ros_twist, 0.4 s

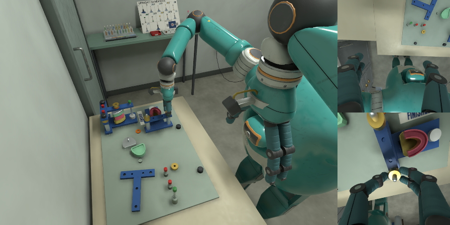R 374 -329 105, 0 0 -100, -21 -98 0, 23, tips 0 -21 145, 12 20 146, -12 20 146. L 343 146 406, 0 0 -100, 0 -100 0, 126, tips 0 75 145, 12 -74 147, -12 -74 147. Base. Camera 565 336 707, -21 -72 -66, -95 30 -2

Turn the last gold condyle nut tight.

right_twist: {linear: {x: -0.006, y: -0.001, z: -0.002}, angular: {x: 0.01, y: 0.01, z: 2.16}}
right_gripper: {position: 0.026}
right_thumb: {thumb_x: 0.000, thumb_y: 0.000, thumb_z: 0.000}
right_index: {index_x: 0.000, index_y: 0.000, index_z: 0.000}
right_middle: {middle_x: 0.000, middle_y: 0.000, middle_z: 0.000}
left_twist: {linear: {x: 0.000, y: 0.000, z: 0.000}, angular: {x: 0.00, y: 0.00, z: 0.00}}
left_gripper: {position: 0.126}
left_thumb: {thumb_x: 0.000, thumb_y: 0.000, thumb_z: 0.000}
left_index: {index_x: 0.000, index_y: 0.000, index_z: 0.000}
left_middle: {middle_x: 0.000, middle_y: 0.000, middle_z: 0.000}
cmd_vel: {linear: {x: 0.000, y: 0.000}, angular: {z: 0.000}}
